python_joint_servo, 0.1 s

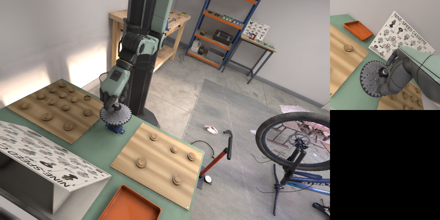R joints 42 -3 112 -4 -73 6, 439 -315 151, 0 0 -100, 66 -75 0, 28, tips 22 23 129, 22 89 130, 8 52 89, -13 49 79. Torso joints 820. Base. Camera 900 -448 637, -56 48 -68, 43 87 26
arm.servo_j([0.734, -0.046, 1.962, -0.067, -1.271, 0.109])
arm.gripper.move(0.028)
arm.move_thumb(0.022, 0.023, 0.129)
arm.move_index(0.022, 0.089, 0.130)
arm.move_middle(0.008, 0.052, 0.089)
arm.move_ring(-0.013, 0.049, 0.079)
torso.move(0.820)
base.move(0.000, 0.000, 0.000)

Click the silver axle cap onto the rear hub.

arm.servo_j([0.732, -0.036, 2.007, -0.067, -1.326, 0.107])
arm.move_thumb(0.022, 0.024, 0.129)
arm.move_middle(0.008, 0.053, 0.089)
